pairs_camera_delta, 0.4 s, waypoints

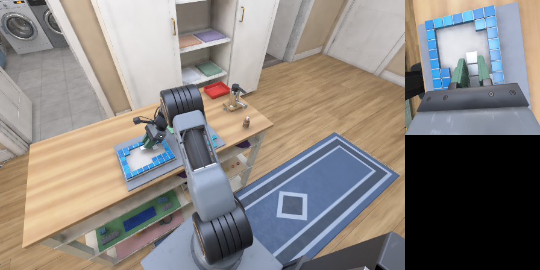R -260 40 839, -59 75 30, -51 -64 58, 22. Base. Camera 1514, 0 -67 -74

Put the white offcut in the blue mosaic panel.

position x=-1 y=+6 z=+7 grip=-10 | base forward=+0 left=+0 turn_left=+0.0
